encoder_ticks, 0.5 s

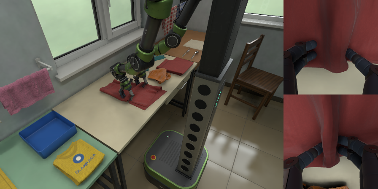R joints -17 15 50 11 -103 16, 418 -93 166, 1 0 -100, 100 0 1, 21, tips 0 -18 143, 12 19 145, -12 19 145. L joints -17 15 51 11 -103 16, 419 94 166, 1 0 -100, -100 0 -1, 53, tips 0 36 145, 12 -34 146, -12 -35 146. Torso joints 794. Base. Camera -260 833 979, 46 -63 -62, -82 -57 -3
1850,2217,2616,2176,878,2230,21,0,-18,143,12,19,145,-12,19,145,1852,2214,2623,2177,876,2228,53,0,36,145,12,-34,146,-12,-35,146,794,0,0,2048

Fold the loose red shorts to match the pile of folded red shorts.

1850,2218,2612,2176,881,2230,60,0,-40,146,12,38,147,-12,37,147,1853,2217,2612,2177,880,2227,24,0,22,144,12,-20,145,-12,-20,145,793,0,0,2048
